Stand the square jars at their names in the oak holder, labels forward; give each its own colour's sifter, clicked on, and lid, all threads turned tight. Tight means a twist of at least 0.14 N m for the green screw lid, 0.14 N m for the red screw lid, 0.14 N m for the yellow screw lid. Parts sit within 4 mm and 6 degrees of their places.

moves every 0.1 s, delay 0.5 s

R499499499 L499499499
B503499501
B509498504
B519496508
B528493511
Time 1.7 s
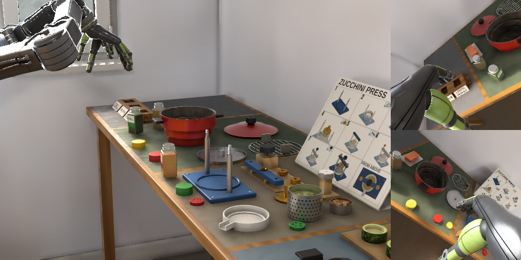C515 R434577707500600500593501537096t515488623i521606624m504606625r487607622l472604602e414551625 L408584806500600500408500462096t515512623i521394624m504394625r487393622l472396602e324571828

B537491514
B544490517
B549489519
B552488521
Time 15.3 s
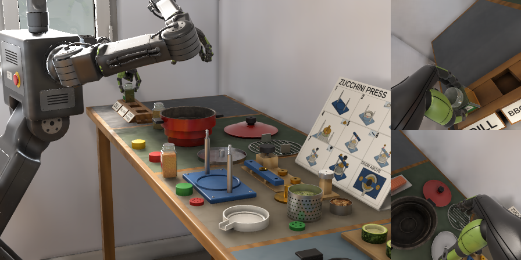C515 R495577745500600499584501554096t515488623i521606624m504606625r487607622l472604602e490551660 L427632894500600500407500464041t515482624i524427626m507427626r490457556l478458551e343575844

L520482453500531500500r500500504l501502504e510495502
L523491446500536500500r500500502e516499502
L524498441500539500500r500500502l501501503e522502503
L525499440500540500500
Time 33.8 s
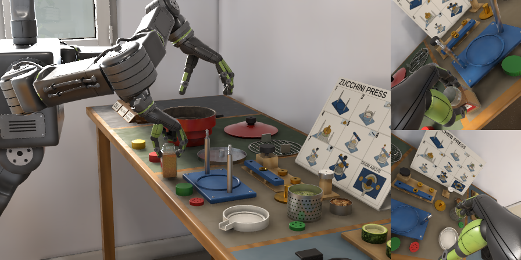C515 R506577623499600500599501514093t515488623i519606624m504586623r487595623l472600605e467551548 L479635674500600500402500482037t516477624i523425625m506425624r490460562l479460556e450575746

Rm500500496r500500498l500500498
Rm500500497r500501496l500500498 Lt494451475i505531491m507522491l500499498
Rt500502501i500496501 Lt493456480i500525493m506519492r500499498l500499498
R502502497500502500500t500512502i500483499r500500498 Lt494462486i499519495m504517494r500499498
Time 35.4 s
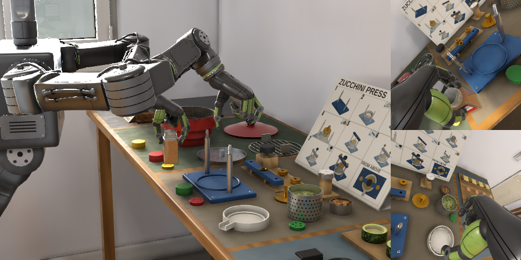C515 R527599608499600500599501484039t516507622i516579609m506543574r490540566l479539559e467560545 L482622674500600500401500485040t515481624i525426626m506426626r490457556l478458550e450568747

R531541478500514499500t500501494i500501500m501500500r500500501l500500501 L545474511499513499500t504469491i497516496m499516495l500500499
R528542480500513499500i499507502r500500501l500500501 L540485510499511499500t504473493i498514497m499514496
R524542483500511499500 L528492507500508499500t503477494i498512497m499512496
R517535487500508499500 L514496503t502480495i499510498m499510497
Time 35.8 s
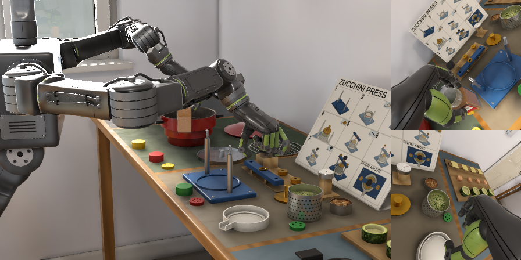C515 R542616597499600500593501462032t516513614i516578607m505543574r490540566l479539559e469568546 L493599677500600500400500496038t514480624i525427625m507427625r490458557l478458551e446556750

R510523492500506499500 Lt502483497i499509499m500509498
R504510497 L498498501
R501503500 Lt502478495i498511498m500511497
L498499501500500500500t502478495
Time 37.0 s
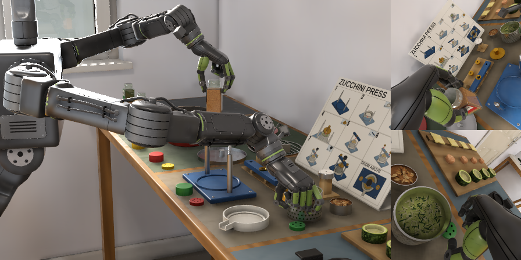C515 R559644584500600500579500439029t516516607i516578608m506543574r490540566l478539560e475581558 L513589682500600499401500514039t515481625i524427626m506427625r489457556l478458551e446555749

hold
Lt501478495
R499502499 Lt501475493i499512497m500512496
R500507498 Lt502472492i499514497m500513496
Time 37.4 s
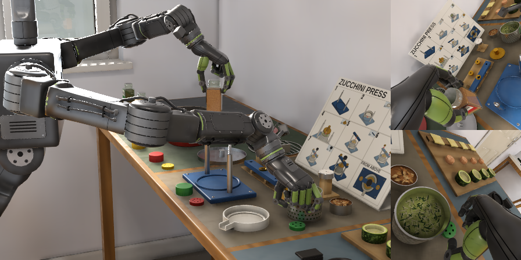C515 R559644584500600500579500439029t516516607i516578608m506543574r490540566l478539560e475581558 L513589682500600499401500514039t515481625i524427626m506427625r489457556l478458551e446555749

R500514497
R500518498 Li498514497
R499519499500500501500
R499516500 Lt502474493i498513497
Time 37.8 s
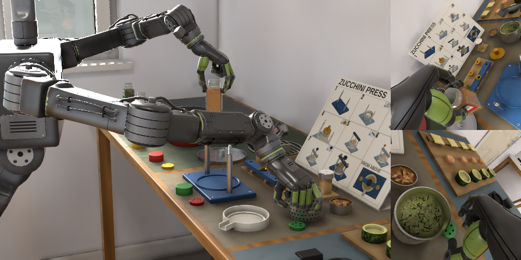C515 R559644584500600500579500439029t516516607i516578608m506543574r490540566l478539560e475581558 L513589682500600499401500514039t515481625i524427625m506427625r489457556l478458551e446555749

R499510501 Lt502475493m499512496
R499505500 Lt502476494i498512497
R498503501 Lt502477495i498512498m500511497
hold
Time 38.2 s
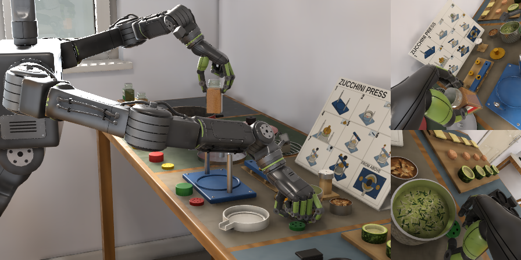C515 R559651583500600500579500439029t516516607i516578608m506543574r490540566l478539560e475583559 L513589682500600500401500514038t515480624i525427625m506427625r489457556l478458551e446555749

R499503500500500500500
L500499500t502478495i499511498
Rt501503500i501496501 Lt501480495i499510498m500510497
R498501500t502512500i501488501 Lt501481496i499509498m500509497
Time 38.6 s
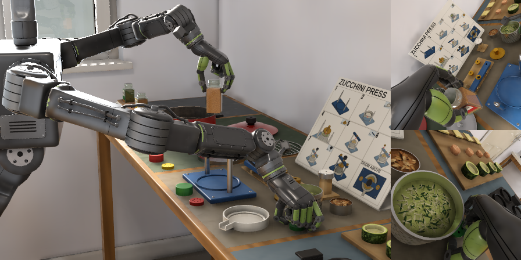C515 R559654583499600500579500439029t516516607i516578607m506543574r490540566l478539560e475586561 L513589682500600499401500514038t515480624i524427625m506427625r489457556l478458551e446555749

R498500500 Lt501482496
Rt501507500i500497500 Lt501480495i499510498
R498500501t499500499i500500499m500500499r500500498l500500499 Lt502479495m499510497
Rt499501498i500499498m500500497r500500497l501500497 Lt502477494i499511497m499511496
Ri501497499 Lt502475493i498512497m499512496
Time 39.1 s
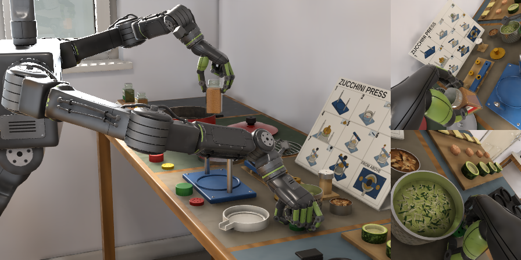C515 R560654583500600500579500439028t516517607i516576607m506543574r490540566l478539560e475586561 L513589682500600499401500514039t515481625i524427626m507427626r489457556l478458551e447555749

Rt501503499i501496499m500500497r500500497 Lt502474493i498513497m500513496
Rm500500497r500500497l501500497 Lt503471492i498514497m500514496
R498497501i500496500m500500497 Lt503470491m500514495
R498490501m500500497r500500497
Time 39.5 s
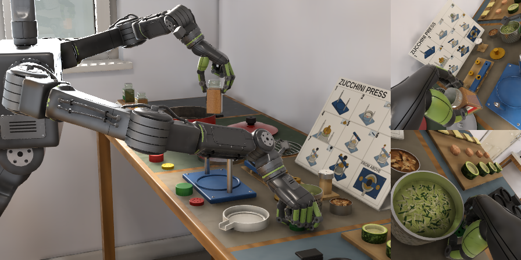C515 R560654583500600500579500439020t517523607i517572607m506543573r490540566l478539559e475586561 L513589682500600499401500514039t515481624i524427626m506427625r489457556l478458551e447555749

R499481500t500502500i500498500m500500497l500501498 Lt502472492
R497468502500498500500r500501498l500501499
R495457505500494500500m500501500r500502499 Lt502474493i499513497m499513496
R490450512500487500500m500500501r500501500 Lt502475493m499512496
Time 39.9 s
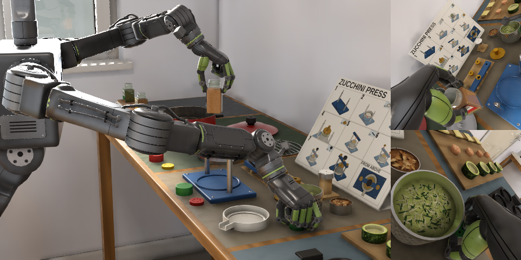C515 R560654583500600500579500439020t517522606i517571607m507544569r490540562l479539556e475586561 L513589682500600499401500514038t515480624i524427625m506427625r489457556l478458551e446555749

R485449519500479500500l500500501 Lt502477494i499512497
R479453527500471500500 Li498511498m500511497
R476457533500464500500 Lt502478495
R473461537500460500500 Lt502477495
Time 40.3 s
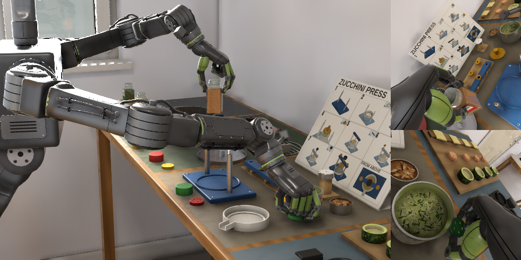C515 R559645584500600500581500441020t517522607i517571608m507544566r490540559l479540554e475582559 L513589682500600499401500514038t515480624i524427625m506427625r489457556l478458551e446555749

R472463539500458500500t500504499i500496499
R472464539500458500500m500500499r499501499l500500499
R474466536500461500500i501496499l500501499
R480474528501470500500m500501498r499501498l500501498 Lt501478495i499511498
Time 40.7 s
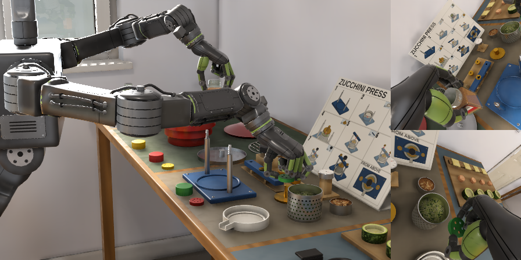C515 R552625593500600500596500472020t517522607i517571608m507544567r491541560l479540554e471573550 L513589682500600499401500514039t515480624i524427625m506427625r489457556l478458551e446555749

R486483519501480501500
R493491510501490501500
Rt500503499i500497499 Lt501479495i499510498m500510497
Ri500498499m500500501r500500501l501500501 Lt501480495
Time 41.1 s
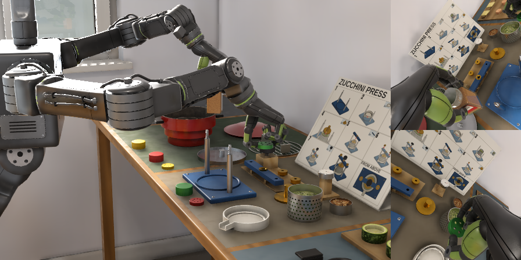C515 R541609609500600499595500532020t517522607i517571607m507544567r490541559l478540554e467568544 L513589682500600499401500514039t515480625i524427626m506427625r489457556l478458551e446555749

R498500500500500500500m500499502r500500502l501499501
R498499500l501499502 Lt502478495
Lt502475494i499512498m499512496
Lt502473493i498513497m499513496
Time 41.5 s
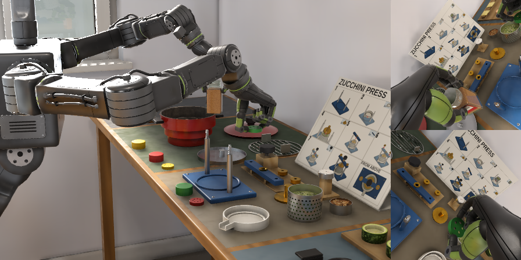C515 R536603616500600500583500555021t517522607i517571608m507545565r490542558l478541553e468566545 L513589682500600499401500514039t515481625i524427626m506427625r489457556l478458551e446555749

R499499500
R499500500 Lt502474493
hold
hold
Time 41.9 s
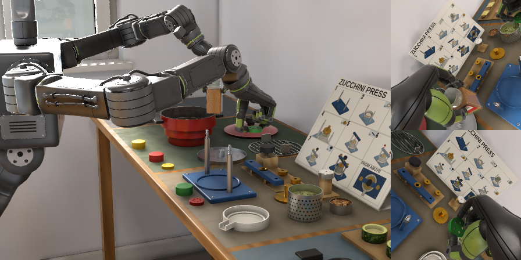C515 R536603616500600500583500555020t517522606i517572607m507544567r490542560l479540554e468566545 L513589682500600500401500514039t515481624i524427626m507427625r489457556l478458551e446555749

hold
B501501502
B504507508
Lt502475494i499512498m500512496 B508515518
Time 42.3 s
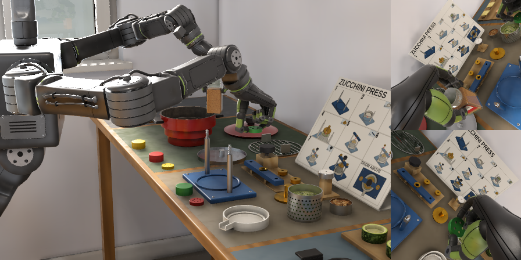C515 R536604615499600500583500555020t517522606i517572607m507544567r490542560l479540555e467566545 L513589682500600499401500514038t515480624i524427626m506427625r489457556l478458551e446555749

B512523529
B517531539
Lt501477494i499511497m500511496 B520539548
Lt501479495i499510498 B523546555
R498498500 Lm500510497 B525551562
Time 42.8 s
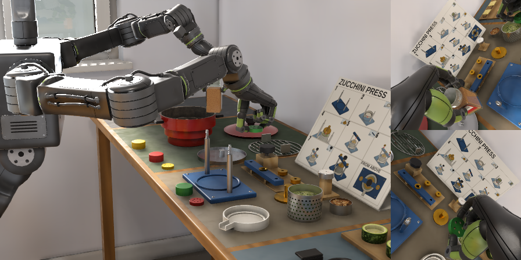C515 R537604618500600501583500556020t517522606i517572607m507544567r490542560l479540555e469566546 L513588685500600500401500513038t515480624i524427626m506427625r489457556l478458551e446555750

Lt502478495m499511497 B528555568
Lt502477494i498511497 B529559573
B530562576
B530563577
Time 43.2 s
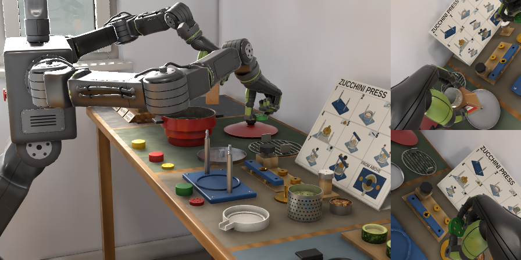C515 R544604654499600500575500566020t517522606i517572607m507544567r490542560l479540555e484566570 L512589717500600500400500500038t515481624i525427626m506427625r489457556l478458551e438555770

Lt502474493i499513497m500513495 B530563577
Lt502471492i499515497m500515495 B530562576
Lt503470491 B529560573
B528557569
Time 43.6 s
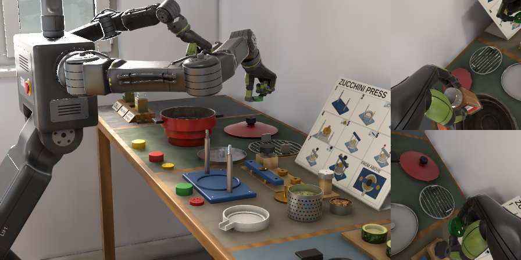C515 R546604712499600500560500580020t517522606i517572607m507544567r490542560l479540555e503566616 L502589767500600500402500480039t515480624i524427626m506427625r489457556l478458551e419555803

Lt502471492i498514497 B526552564
Lt502473492i498513497m499514495 B523546557
Lt502474493m499513496 B520540549
Lt502476494i498512498m500512496 B517533540
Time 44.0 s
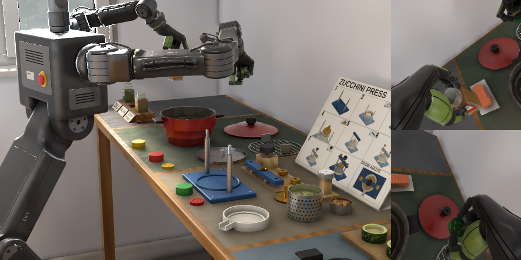C515 R533604776499600500540500592020t517522606i517572607m507544567r490542560l479540555e514566672 L478589820500600499409500458038t515480624i525427625m506427625r489457556l478458551e389555836

Lt502477495i499511498 B513525531
Lt502478495m500511497 B509516521
Lt502479495i499510498 B505508511
Lt501480495m499510497
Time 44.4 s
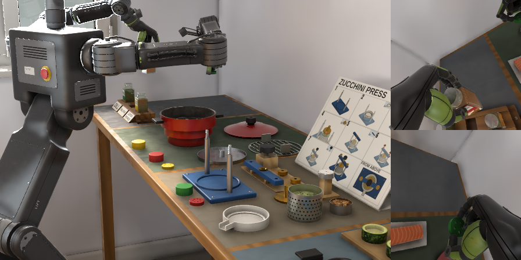C515 R512604825500600499522501597020t517522606i517572607m507544567r490542560l479540555e512566721 L450589858501600499419500442038t515480624i524427625m506427625r489457556l478458551e359555857

hold
Lt502479495
Lt502475494i499512498m500512496
Lt502473493i498513497m500513496
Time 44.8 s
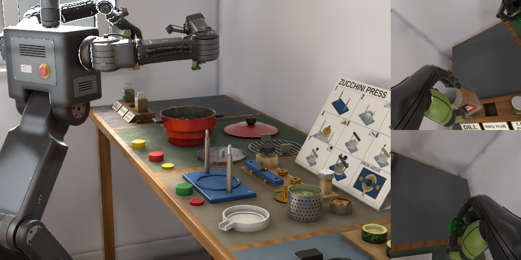C515 R500603845500600499514501599020t517522606i517572607m507544567r490542560l479540555e508566745 L435589873501600499424500435039t515481625i525427626m506427625r489457556l478458551e342555866

Lt502472492m500514495
Lt502473493
Lt502474493i499513497m500513496
hold
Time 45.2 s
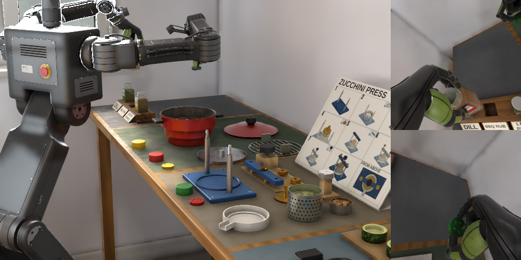C515 R501604845499600500514500599020t517522606i517572607m507544567r490542560l479540555e508566746 L436589872500600500424500435039t515480624i524427626m506427625r489457556l478458551e341555866

hold
L499504499500502500500
L499512499500504500500t502475494i498512498m499512496
L499527498500508500500
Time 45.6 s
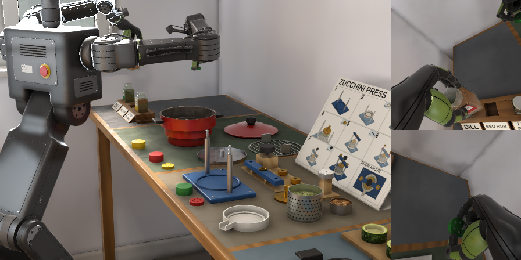C515 R500604845500600500514500599020t517522606i517572607m507544567r490542560l479540555e508566747 L435589872500600500424500435038t515480624i524427626m506427625r489457556l478458551e341555866

L499543497500513500500
L499552496500516500500t502477494i499511497m500511496
L499554497501517500500t502478495m500511497e491529502
L500545497501514500500t502479495i499510498m500510497e495521501
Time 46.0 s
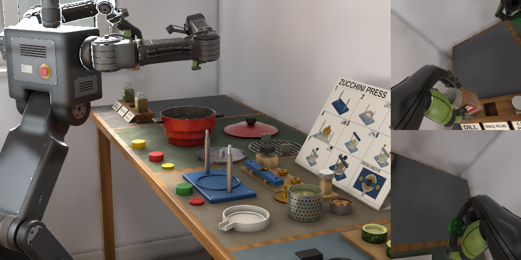C515 R500604845500600500514500599020t517522606i517572607m507544567r490542560l479540555e508566747 L435590872500600500423500437038t515480624i525427626m507427625r489457556l478458551e341555866

L500530497500509500500t502477495i499511498m500511497
L499516497500505500500t502474493i498512497m500512496
hold
hold
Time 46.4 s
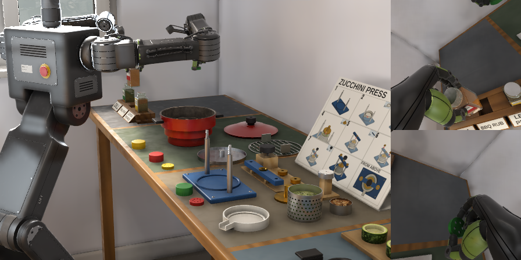C515 R500604845500600500514500599020t517522606i517572607m507544567r490542560l479540555e508566747 L435609871500600500412500453038t515481624i524427626m506427625r489457556l478458551e338565868

Lm499513496
Lt502473493i499513498
Lt502472492i499514497m499514495
L499499499
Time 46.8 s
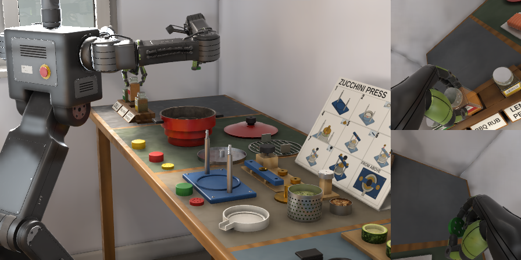C515 R500604845500600500514500599020t517522606i517572607m507544567r490542560l479540555e508566747 L436621870500600500407500464038t515480624i524427625m507427625r489457556l478458551e336572868

L500502499501500499500t502473493i498513497
L500507498503500499500t502474493m500513496
L500511499
L500514499502500500500t501476494i499512498m500512497
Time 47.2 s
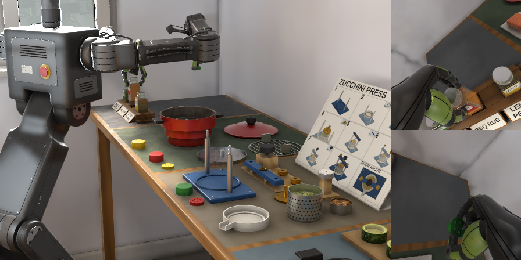C515 R500604845500600500514500599020t517522606i517572607m507544567r490542560l479540555e508566747 L435621870500600500407500464038t515480624i524427626m506427625r489457556l478458551e336572868

L500515499m500512496
L499514499i499511498
L499511499t502478495m499511497
L499508499t502479495i499510498
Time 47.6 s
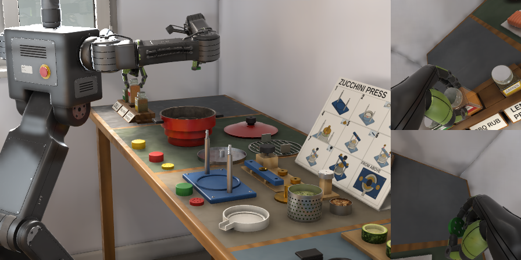C515 R500604845500600500514500599020t517522606i517572607m507544567r490542560l479540555e508566747 L436624870501600503407501464038t515480624i524427626m506427625r489457556l478458551e336573868

L499503499t501480496m499510497
Lt501481496i499509498
hold
hold
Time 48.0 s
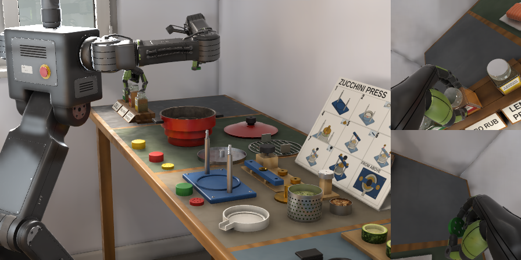C515 R500604845500600500514500599020t517522606i517572607m507544567r490542560l479540555e508566747 L436630870500600504407502464038t515480624i525427626m507427625r489457556l478458551e337577868

Lt502479495i499510498
Lt502477495m500511497
Lt502476494i499511498m500511496
L498498500m500512496
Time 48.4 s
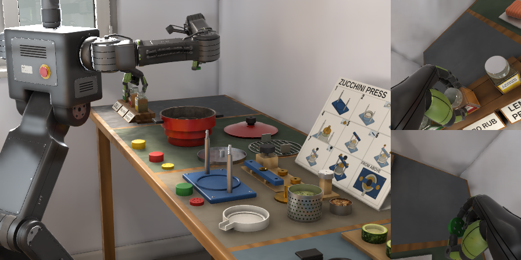C515 R500604845500600500514500599020t517522606i517572607m507544567r490542560l479540555e508566747 L436632870500600504407502464039t515481625i525427626m506427625r489457556l478458551e337578868

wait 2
Lt502477495m500511497
Lt501489498i499505499m500505498
L499497499t500501500i500499500m499500500
L499492499t500502500i500497500m500498500
L499484499t500504500i500496500m500496500
R499498499 L497475499t500510500i500488500m500488500r500502502l500501502
R498498500 L494468499t500513500i499487500m500485500r500501503l500501503e495481501
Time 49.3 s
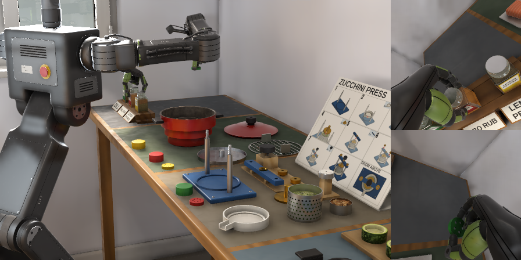C515 R500604845500600500514500599020t517522606i517572607m507544567r490542560l479540555e508566747 L436632870501600504407502464039t515481624i525427626m507427625r489457556l478458551e336578868

R491499504 L484464498t500510500m500490500r500502507l501502506e487479501
R482501510 L472464497r500500505l501501504
R467502520 L459465496499499500500t500501500r500501503
R454501529 L451466496r500500502l500500502
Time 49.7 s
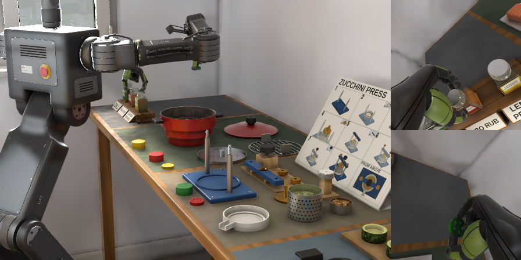C515 R500604845500600500514500599020t517522606i517572607m507544567r490542560l479540555e508566747 L436628870501600504407502464045t515484625i525423626m506423625r489457556l478458551e336577868

R447502534 L448467497498500500500r500500502
R445505535 L447468496
R445508534 L446470495r500500502l501500502
R446510533 L446472495499499501500
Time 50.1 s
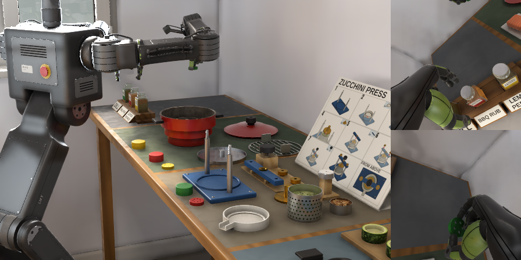C515 R496604848499600500514500599020t517522606i517572607m507544567r490542560l479540555e507566749 L428613869501600504407502464069t515495625i524411626m506411625r490459562l478460556e330569868

R447512533 L445475494
R448514533501499500500 L444478494498500501500r500501501l500501501
R448516533 L445480494
R449518532i500496499 L449483495
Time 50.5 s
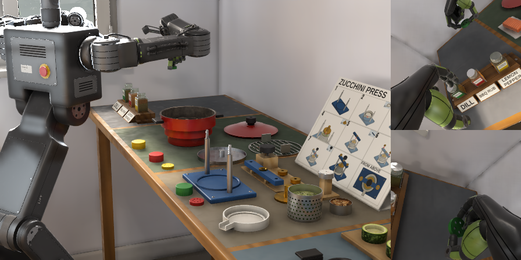C515 R473606863500600499514501599020t517522606i517572607m507544567r490542560l479540555e500565766 L406599868501600502407502463069t515495625i524411626m506411625r490459564l478460558e310565863

R451519531t501503500 L462487496499500501500
R456519528m500500499r500500499l500500499 L476492497
R468514521t501504499i501495498m500501499 L490496498
R480509512m500501498r500500498l500501498 L497498498
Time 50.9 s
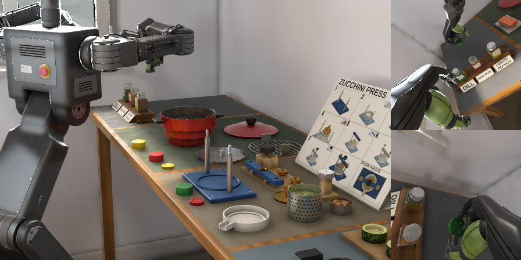C515 R451612878500600499513501599020t517522606i517572607m507544567r490542560l479540555e487567785 L382589866501600501407501462069t515495625i524411626m506411625r490459566l478461560e290564851

R492503505
Rt499503499i500497499
Ri500498500m500500501r500500501l501500501
Rm500499502
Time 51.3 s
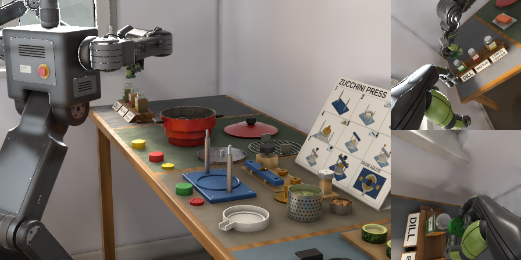C515 R430621891500600499513501599020t517522607i517571607m507544567r490542560l478540554e468570799 L367585864500600500407500462069t515495625i524411626m506411625r490460566l478461560e278566840

Rr500500502l501499502
hold
R501499498 L501499499
L502499498
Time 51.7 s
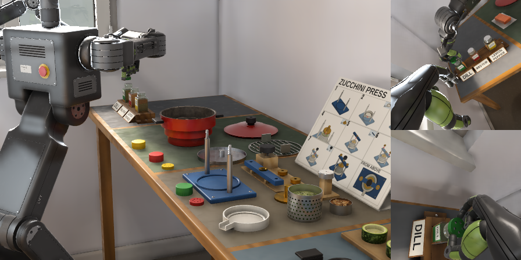C515 R427622894500600500513500599021t517522607i517571607m507545565r490542558l478541553e462572802 L367585864500600500407500462069t515495625i524411626m506411625r490460566l478461560e278566840

hold
hold
hold
R502501499
R504504501
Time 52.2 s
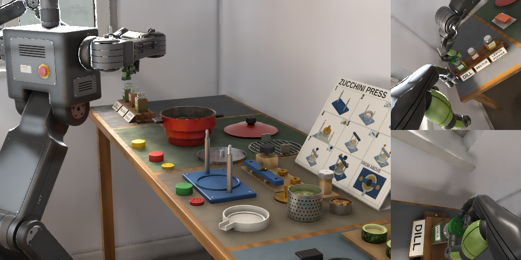C515 R427622894500600500513500599020t516522607i517571607m507544567r490542560l479540555e462572802 L367585864500600500407500462069t515495625i524411626m506411625r490460566l478461560e278566840

R505508501
R503510500
R502510499500500500500
R500508499
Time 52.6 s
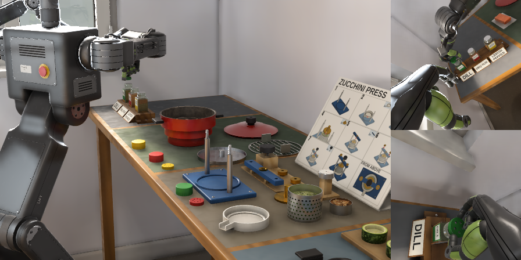C515 R427622894500600500513500599020t516522607i517571607m507544567r490542560l479540555e462572802 L368585864500600500407500462069t515495625i524411626m506411625r490460566l478461560e278566840

R500505498
R500504498
hold
hold
